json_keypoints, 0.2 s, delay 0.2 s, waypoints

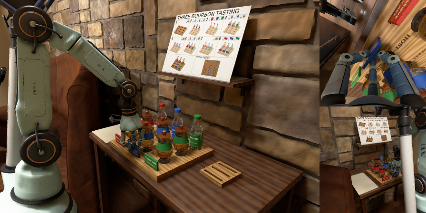R 286 -59 60, 9 0 -100, 100 -1 9, 3, tips 0 -16 146, 6 4 146, -5 4 146. Base. Camera -148 -772 486, 60 75 -29, 78 -63 -1
{"arm": {"points": [274.7, -58.8, 180.0, 274.4, -59.2, 59.4, 297.7, -59.4, 61.6], "thumb": [0.0, -15.5, 146.4], "index": [6.1, 3.8, 145.9], "middle": [-5.4, 3.7, 146.3]}, "base": [0.0, 0.0, 0.000]}

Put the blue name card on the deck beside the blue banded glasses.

{"arm": {"points": [282.2, -58.6, 177.3, 278.3, -58.9, 56.9, 298.3, -59.1, 58.0], "thumb": [0.0, -4.9, 141.3], "index": [-5.0, -2.7, 138.6], "middle": [6.5, -3.9, 138.1]}, "base": [0.5, -0.4, 0.001]}
